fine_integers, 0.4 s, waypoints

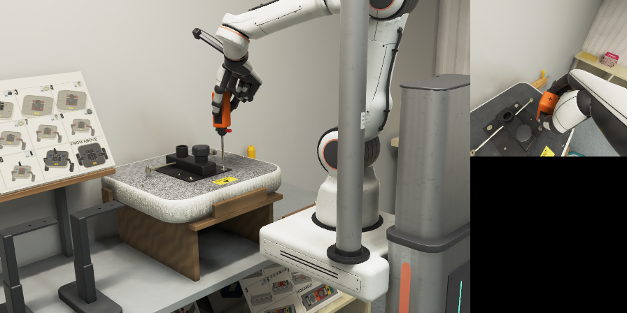R 536 -20 447, 38 14 -91, 34 -94 0, 35, tips 23 37 176, 33 94 178, 8 93 177, -14 61 79, -31 60 72. Base. Camera -692 1026 748, 72 -64 -27, -67 -74 -3
53583,-2020,44743,-29618,-5231,-6282,3526,2320,3701,17647,3281,9379,17805,839,9335,17734,-1425,6061,7939,-3147,5978,7197,0,0,0

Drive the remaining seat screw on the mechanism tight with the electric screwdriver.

53642,-1984,44063,-29781,-5324,-6368,2012,2533,7800,16147,3080,7179,17111,783,7637,17028,-1444,6091,7920,-3090,5977,7185,14,-10,-4
